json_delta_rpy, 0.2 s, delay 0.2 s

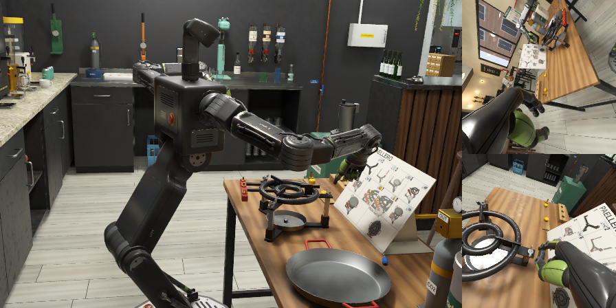R 412 -414 190, -30 3 -95, 63 76 -18, 0, tips 33 78 94, 29 110 121, 5 40 64, -10 38 58, -22 38 54. L 403 428 311, 42 -3 -90, -14 99 -10, 26, tips 16 -26 125, 24 -67 125, 6 -67 125, -10 -40 66, -21 -39 60. Base. Camera -682 -1525 734, 48 83 -28, 87 -49 5

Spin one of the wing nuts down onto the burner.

{"right": {"position": {"x": -0.5, "y": 0.7, "z": -13.0}}}
